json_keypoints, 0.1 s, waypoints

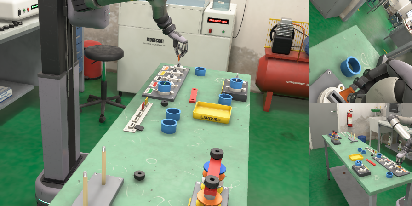R 459 54 86, 3 0 -100, 100 -8 3, 0, tips 12 33 104, 19 44 105, 4 44 105, -8 36 47. Base. Camera 579 -1645 576, -12 91 -40, 99 16 6
{"arm": {"points": [455.4, 54.9, 206.0, 449.5, 55.2, 85.7, 469.4, 53.6, 86.4], "thumb": [12.2, 32.5, 104.2], "index": [19.2, 44.5, 105.3], "middle": [3.7, 43.6, 104.9], "ring": [-8.4, 35.7, 47.0]}, "base": [0.0, 0.0, 0.000]}

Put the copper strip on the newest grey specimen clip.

{"arm": {"points": [455.5, 55.0, 201.4, 449.5, 55.2, 81.1, 469.5, 54.1, 81.8], "thumb": [14.7, 48.1, 97.5], "index": [17.8, 36.8, 101.2], "middle": [4.5, 36.1, 100.9], "ring": [-8.4, 35.3, 47.3]}, "base": [0.1, 0.5, 0.000]}
